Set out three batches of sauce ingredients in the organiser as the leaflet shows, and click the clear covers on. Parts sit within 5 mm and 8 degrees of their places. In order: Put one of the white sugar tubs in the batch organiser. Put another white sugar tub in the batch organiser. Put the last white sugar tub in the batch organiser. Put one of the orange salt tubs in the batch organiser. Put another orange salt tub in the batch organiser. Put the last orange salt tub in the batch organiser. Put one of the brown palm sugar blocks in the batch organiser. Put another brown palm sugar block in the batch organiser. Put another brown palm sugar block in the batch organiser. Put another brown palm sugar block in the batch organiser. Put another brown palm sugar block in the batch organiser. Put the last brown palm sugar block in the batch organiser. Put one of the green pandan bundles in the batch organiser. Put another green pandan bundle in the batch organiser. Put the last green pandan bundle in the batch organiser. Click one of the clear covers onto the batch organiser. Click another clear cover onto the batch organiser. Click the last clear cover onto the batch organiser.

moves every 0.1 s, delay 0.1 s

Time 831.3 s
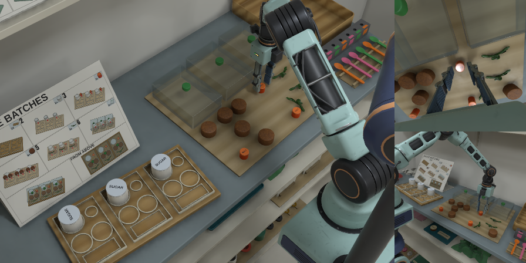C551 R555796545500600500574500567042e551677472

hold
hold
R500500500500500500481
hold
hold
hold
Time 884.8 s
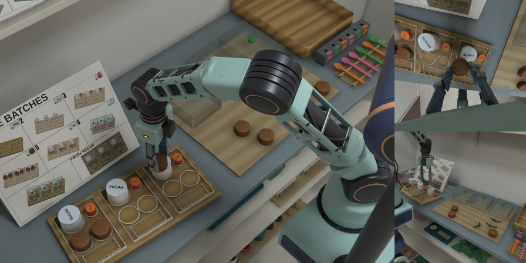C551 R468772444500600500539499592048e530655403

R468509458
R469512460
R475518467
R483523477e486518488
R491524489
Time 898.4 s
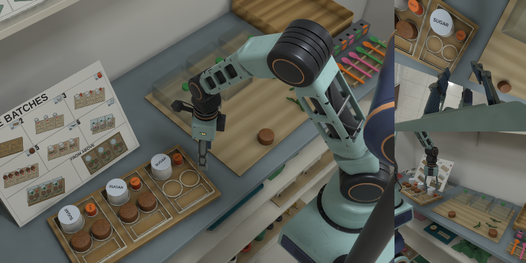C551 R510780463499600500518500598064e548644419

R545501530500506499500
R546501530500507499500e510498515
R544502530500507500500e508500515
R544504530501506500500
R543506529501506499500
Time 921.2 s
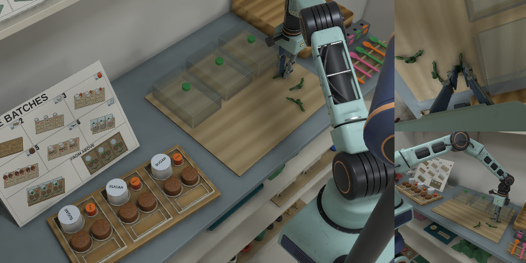C551 R576800563500600500433500574016e573687487

hold
R500497500
R499493499
R493488492
R486486483499500499500
R478485474
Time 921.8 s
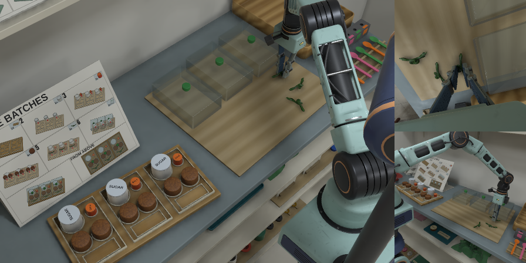C551 R572795558500600500433500574016e571682484

R472486467499501499500e479473478
R468487461498501499500e476473475
R467488459498501499500
R466489459498501499500
R466490459498501499500
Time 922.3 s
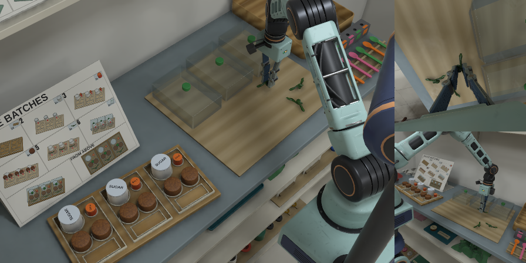C551 R554789537501600498434502575016e560667470

R466490459498501498500
R466491459
R465491458498501499500
R466492459e484488473
R466493459498501499500
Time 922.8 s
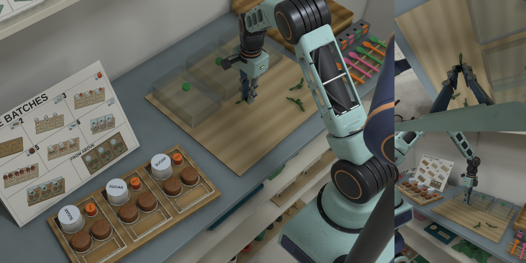C551 R537785516503600497436505576016e552658455

R465493458498501499500
R466493459498501499500
R467494459
R466494458498501499500
R465494457
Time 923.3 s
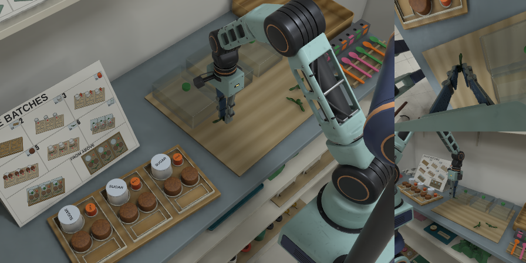C551 R516781491505600494437508578016e546653441

R466495459499501499500e488497476
R465495458498501499500e488498476
R465495459e489500479
R466496459498501499500
R466497458
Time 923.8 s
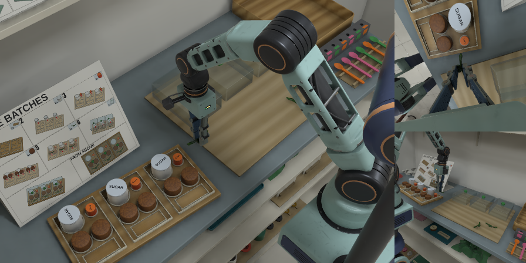C551 R497778468507599492439511578016e540652428

R465497459499501500500
R465497458499501500500
R465498458498501499500
R465498458
R465499458499501500500e485509481
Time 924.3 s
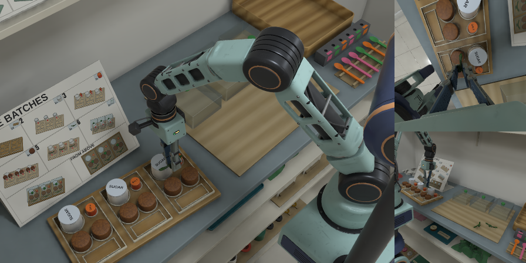C551 R477777445509599489440514579016e533654419

R466499458499501500500e484510481
R466500458498501499500e484512483
R465502458
R465503458499501500500
R465504457499501500500
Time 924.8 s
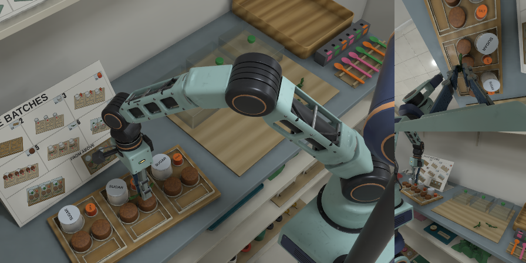C551 R460777424510599488442516580016e524662409

R465506458498501500500
R466509459
R468511461499501500500
R471514465499501500500
R476518471
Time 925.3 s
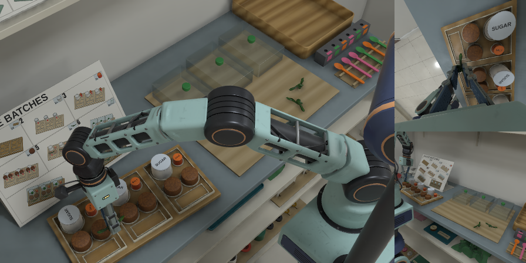C551 R442782402511598486443518580016e513677402

R484520481
R491519489499501501500e492517493
R496515495
R498510499
R500505501
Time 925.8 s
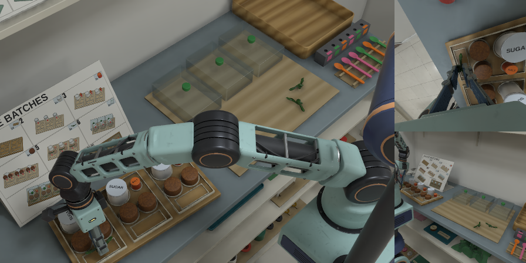C551 R437791396511598485444519581016e509685399

hold
hold
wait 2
R500501500500499500500
R499503500
R499506500500499500500
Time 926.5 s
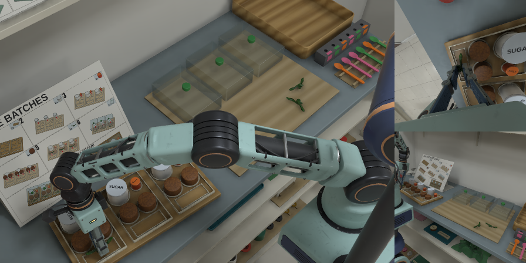C551 R437792396511598485443519580016e509686399

R499508500500498500500
R499508500
R500507500
R500505500
R500503500500500500510
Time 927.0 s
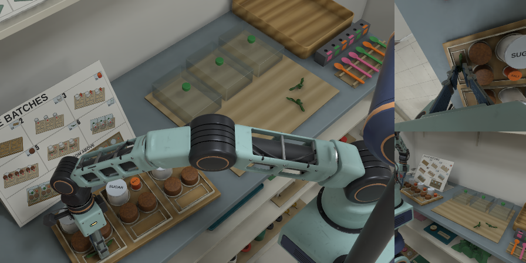C551 R437796396511598485442519579017e507689399

R499501500500500500505
hold
R500501500
hold
hold
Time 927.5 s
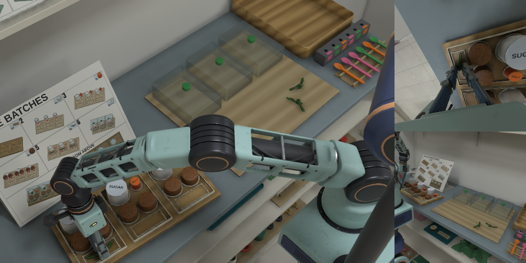C551 R437796396511598485442519579021e507689399

R500496500
R500491500
R500481500
R502474502500500500510
R512474513
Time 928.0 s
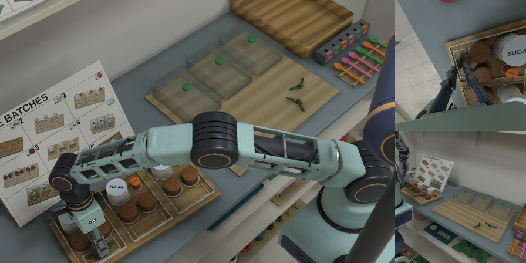C551 R437788397511598485442518579022e509684400

R525481525
R533487534501499500500
R537491538501499501500
R539494539501499501500e521471512
R539495539501499500500
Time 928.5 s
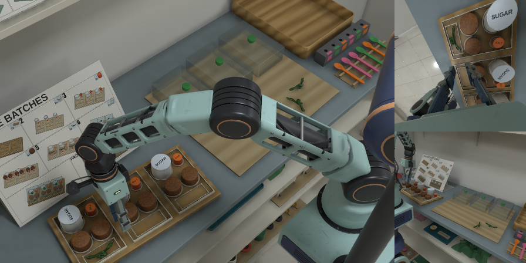C551 R457781417509599486441516579031e520666406

R539496538502499500500
R539497540
R539497539501499500500
R538498539501499500500
R538498539502499500500e516487512
